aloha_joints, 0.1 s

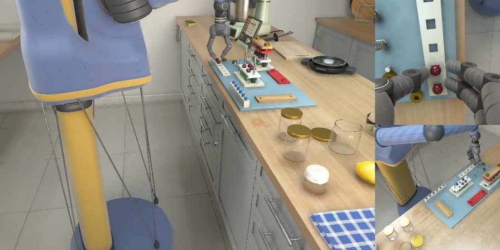R joints 107 -7 -116 89 -63 17 31, 693 250 990, 0 -1 -100, -91 42 0, 22, tips 0 -23 177, 15 21 179, -15 21 178. Torso joints 776. Base. Camera -199 -1279 1518, 36 80 -48, 91 -42 0
[1.862, -0.118, -2.025, 1.550, -1.095, 0.297, 0.537, 0.14, 0.000, -0.023, 0.177, 0.015, 0.021, 0.179, -0.015, 0.021, 0.178, 0.776, 0.000, 0.000, 0.000]

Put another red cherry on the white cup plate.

[1.857, -0.115, -2.027, 1.555, -1.087, 0.279, 0.540, 0.15, 0.000, -0.023, 0.177, 0.015, 0.022, 0.179, -0.015, 0.022, 0.178, 0.776, 0.000, 0.000, 0.000]
